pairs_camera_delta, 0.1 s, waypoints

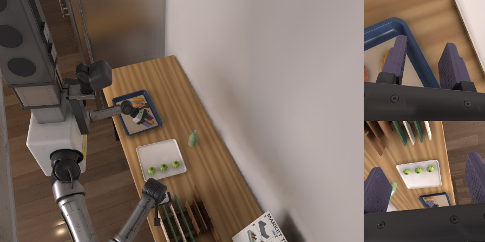R -106 355 1354, -1 54 84, -96 23 -16, 94. L -205 4 2018, 75 50 43, -18 79 -59, 42. Base. Camera 2579, 5 -60 -80

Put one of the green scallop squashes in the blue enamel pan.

R: position x=+0 y=+0 z=-1 rotation rx=-0.1 ry=+0.0 rz=+0.0 | L: position x=+7 y=+57 z=-42 rotation rx=-0.8 ry=+10.3 rz=+14.3 grip=+22 | base forward=+0 left=+0 turn_left=+0.0
